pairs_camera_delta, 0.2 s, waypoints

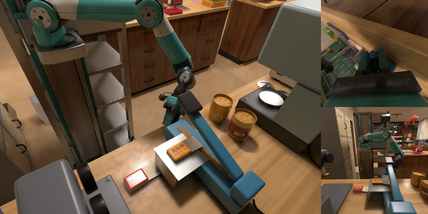R 35 66 742, -37 93 -4, 56 25 79, 21. Camera 588, 5 -74 -67

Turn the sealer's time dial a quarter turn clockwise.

position x=+0 y=+0 z=+0 rotation rx=+3.8 ry=+3.9 rz=-4.0 grip=-21
